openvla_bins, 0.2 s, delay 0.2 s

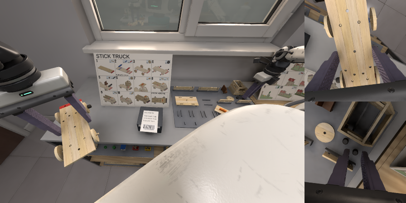R 596 -36 638, -1 66 75, 94 -26 23, 26. L -245 70 316, 1 66 75, -84 41 -35, 72. Base. Head -33 49. Camera 500, 0 -66 -75

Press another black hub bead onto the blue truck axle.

128 130 131 128 128 128 51 128 128 128 128 128 128 123 128 128 128 128 128
